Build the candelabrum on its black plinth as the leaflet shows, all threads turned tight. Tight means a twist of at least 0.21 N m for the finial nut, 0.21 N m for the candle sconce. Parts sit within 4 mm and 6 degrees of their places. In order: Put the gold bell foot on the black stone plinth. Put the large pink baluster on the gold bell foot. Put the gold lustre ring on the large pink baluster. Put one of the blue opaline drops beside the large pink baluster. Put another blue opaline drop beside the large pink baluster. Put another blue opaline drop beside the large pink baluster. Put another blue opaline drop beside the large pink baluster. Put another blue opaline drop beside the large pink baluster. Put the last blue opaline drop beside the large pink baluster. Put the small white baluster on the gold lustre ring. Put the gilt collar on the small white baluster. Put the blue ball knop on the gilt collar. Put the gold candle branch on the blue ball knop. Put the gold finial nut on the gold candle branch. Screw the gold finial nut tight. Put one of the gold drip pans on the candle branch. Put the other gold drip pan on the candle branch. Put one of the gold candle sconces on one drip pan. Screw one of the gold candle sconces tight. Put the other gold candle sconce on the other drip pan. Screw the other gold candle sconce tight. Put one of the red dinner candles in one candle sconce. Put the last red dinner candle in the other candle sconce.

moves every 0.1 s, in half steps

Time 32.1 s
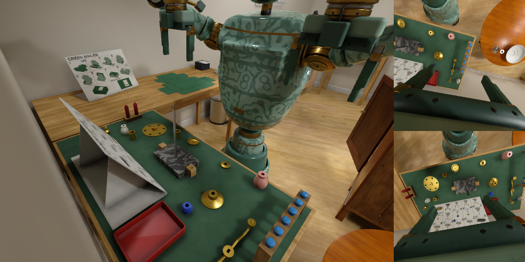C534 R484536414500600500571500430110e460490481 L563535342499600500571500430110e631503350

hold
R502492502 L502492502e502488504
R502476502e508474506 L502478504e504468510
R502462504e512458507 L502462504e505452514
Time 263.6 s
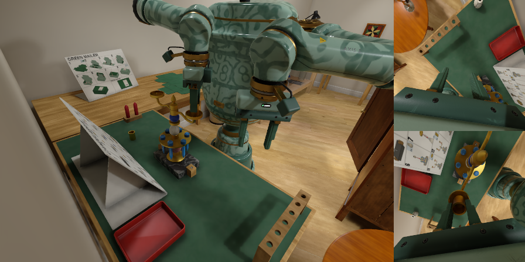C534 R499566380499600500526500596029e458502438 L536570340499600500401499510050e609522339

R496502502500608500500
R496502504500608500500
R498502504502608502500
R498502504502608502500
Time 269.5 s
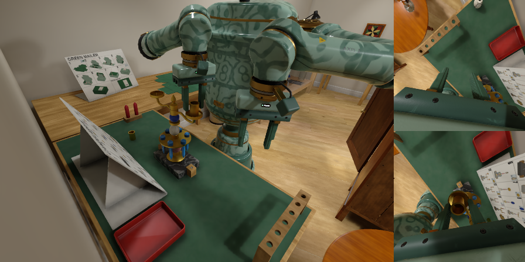C534 R498566380498600501416499446039e459531436 L536570340499600500401499510050e609522339

R500498502500428500500
R500498502500448500461e502506500
R500500500500486500500
R500500500500526500500
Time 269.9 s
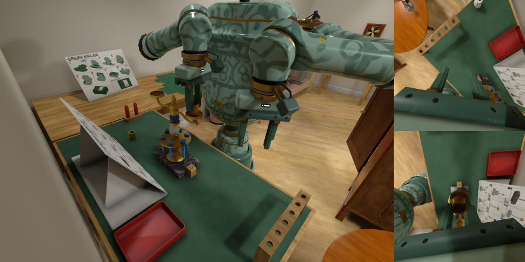C534 R499566380498600501441499419029e460532436 L536570340499600500401499510050e609522339

R500500500500564500500
R500500500500594500500
R500500500500606500500
R498500498500610500500
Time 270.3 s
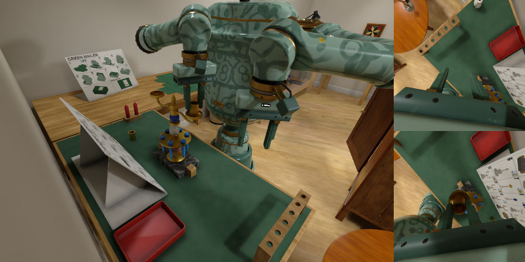C534 R499566380499600500405499469029e457525436 L536570341499600500401499510050e609522339

R498500498500610502500
R498500498500608502500
R496500498500608502500
R496500498500610502500
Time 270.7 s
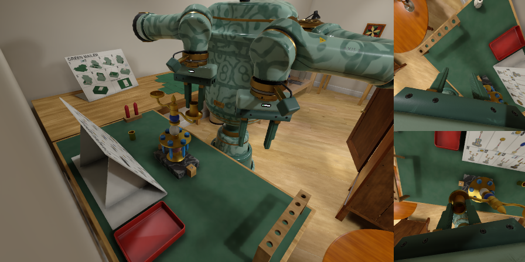C534 R499566380499600500413499549029e456515437 L536570341499600500401499510050e609522339

R496500498500608502500e502466502
R494500498500608502500
R494500500500610502500
R494502500500610502500
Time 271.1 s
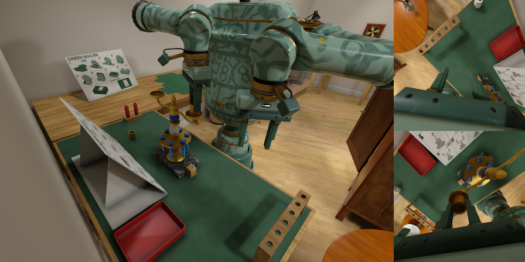C534 R499566380499600500477500597029e457507438 L537570340499600500401499510050e609522339

R494502500500608502500
R494502502500608502500
R494502502502608502500
R494502504502608500500
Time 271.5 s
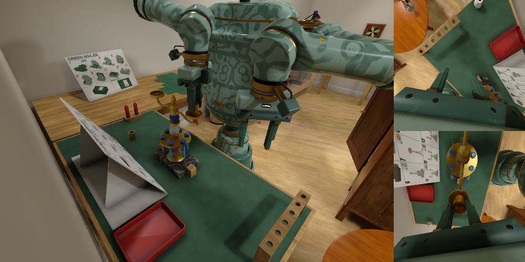C534 R499566379499600500556501583029e460498438 L536570340499600500401499510050e609522339

R494502504500608500500
R496502506500608502500e524456503
R496502506502610502500
R498502506502608502500e516478501
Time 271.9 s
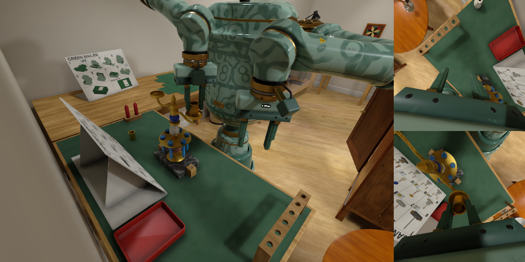C534 R499566379499600500599501515029e464490439 L536570340499600500401499510050e609522339

R498502506502606502500e504500498
R498502506502608500500e498506498
R500502506500608500500e500500500
R500502506500608500500e500496502
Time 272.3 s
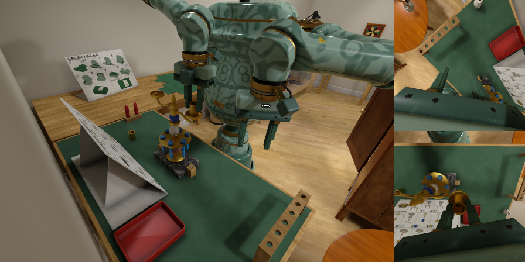C534 R498566379498600500578501438029e465489439 L536570340499600500401499510050e609522339

R502502506500608500500e500500500
R502502506500604500500
R502502504500586498500
R502502504500560500500
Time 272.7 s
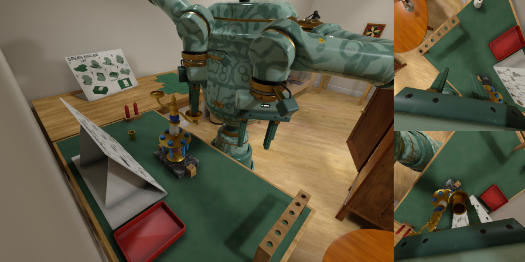C534 R498566380498600500515500401029e467486439 L536570340499600500401499510050e609522339

R502502504500532500500
hold
R502502502500502500500
hold
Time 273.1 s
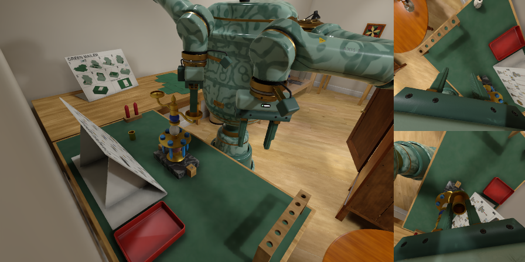C534 R498566380498600500501500400029e468485439 L536570340499600500401499510050e609522339

R504502502500498500510
R504502502500478500500
R502500502500454500500
R498498502500426500500
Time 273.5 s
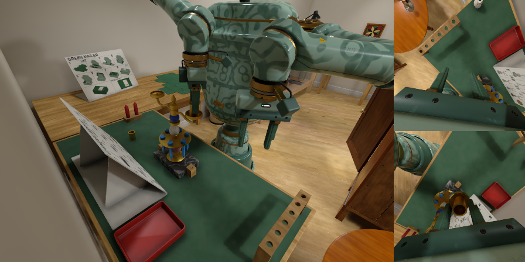C534 R499566380498600500519501402039e466487439 L536570340499600500401499510050e609522339

R500498502500404500500
R500500500500396500500
R500500500502394500500
R500498500502396500500
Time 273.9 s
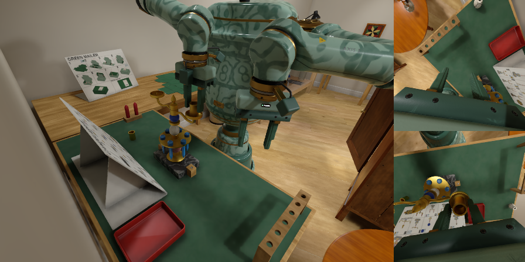C534 R498566380499600500583501444039e461496438 L536570340499600500401499510050e609522339

R500498502500394500500
R500500502500394500500
R500500502500394500500
R500500500500394500500
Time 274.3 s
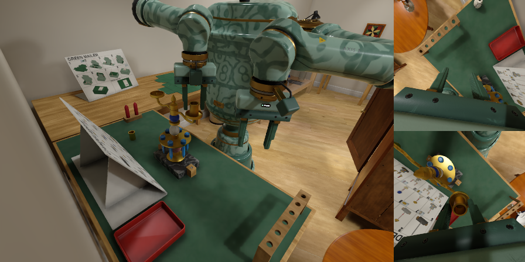C534 R498566380499600501598501522039e457505438 L536570340499600500401499510050e609522339

R500500500500394500500
R500500502500394500500
R500500502500394500500
R500498502500394500500
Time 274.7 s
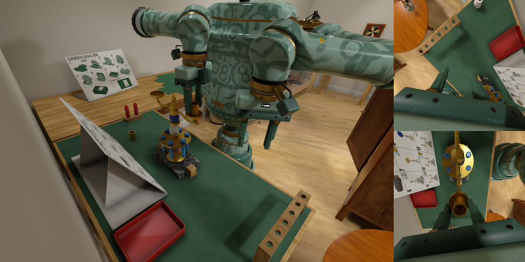C534 R498566380499600501550500587039e456514437 L536570340499600500401499510050e609522339

R500498500500394500500
R500500500498394502500e504544496
R502500502498398500500
R502500502500408500500
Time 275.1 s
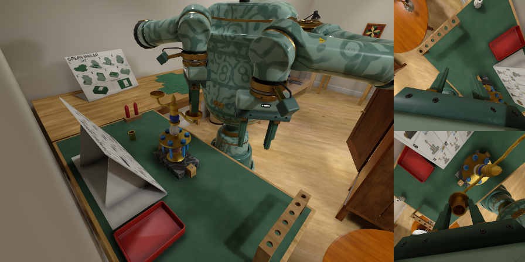C534 R499566380499600500471499596039e457523437 L536570340499600500401499510050e609522339

R500500502500422500500
R500500502500436500500
R500500500500452502461
R500500500500486502500e504510500
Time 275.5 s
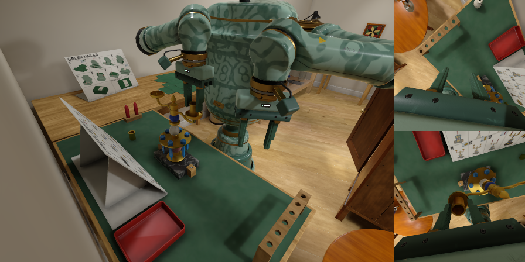C534 R499566380499600500428499570030e458528436 L536570340499600500401499510050e609522339

R498500502500524500500
R498500504500566500500
R498500504500596500500
R498500504500606500500e492462502
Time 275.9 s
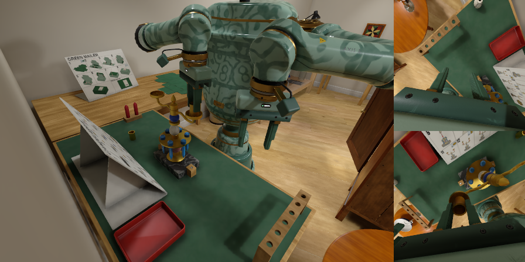C534 R499566380499600500464500593029e457523436 L536570340499600500401499510050e609522339

R498500502500608502500
R498500502500610502500
R498500502500610500500
R500500502500610500500
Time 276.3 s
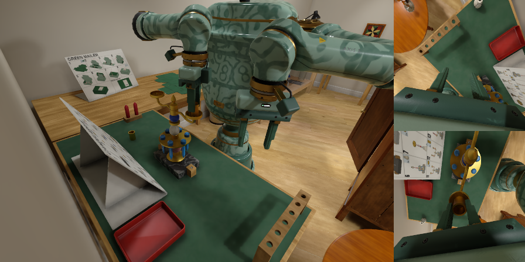C534 R499566380499600500544501590029e456514437 L536570340499600500401499510050e609522339

R500500502502608500500e504462502
R500500502502608500500
R500500502500606500500
R500500500500608500500
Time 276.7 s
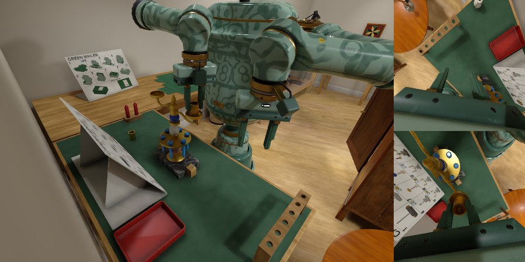C534 R499566380499600500596501529029e457505438 L536570340499600500401499510050e609522339

R498500500500602502500
R498500500500574502500
R498500500500546502500
R498500500500536500500
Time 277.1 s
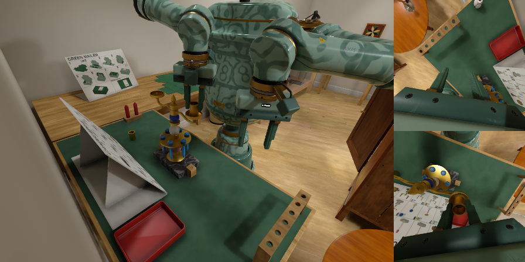C534 R499566380499600500596501471029e459499438 L536570340499600500401499510050e609522339

R498500500500534500500
R498500500500534500500
R498500500500532500500
R498500500500524500500
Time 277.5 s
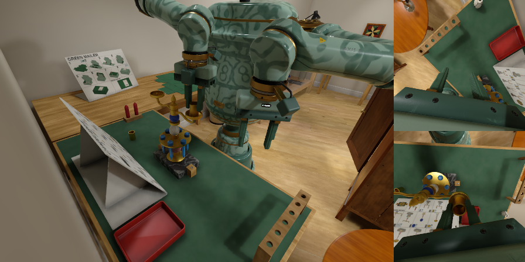C534 R499566380499600500585501447029e460496438 L536570340499600500401499510050e609522339

R498500500500516500500
R498500500500512500500
R498500500500512500500
R498500500500512502500
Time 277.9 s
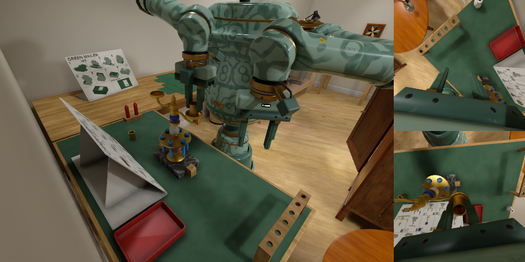C534 R499566380499600500579501439029e461495439 L536570340499600500401499510050e609522339

R500500500500496500500
hold
hold
hold
hold
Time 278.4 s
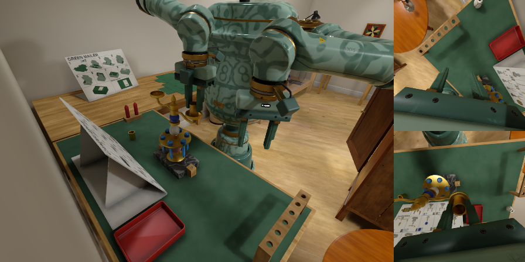C534 R499566380499600500580501440029e461495438 L536570340499600500401499510050e609522339

R500500502500508500500
R500500502500518500500
R500500502500522500500
R500500502500520500521
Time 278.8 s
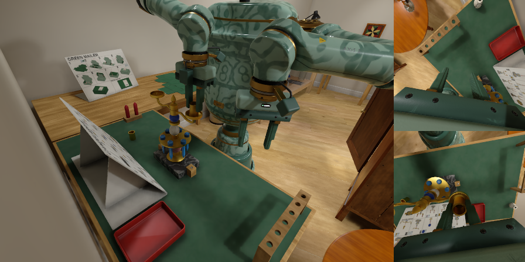C534 R499566380499600500574501433029e462494439 L536570340499600500401499510050e609522339

hold
R500498500500504500500
hold
hold
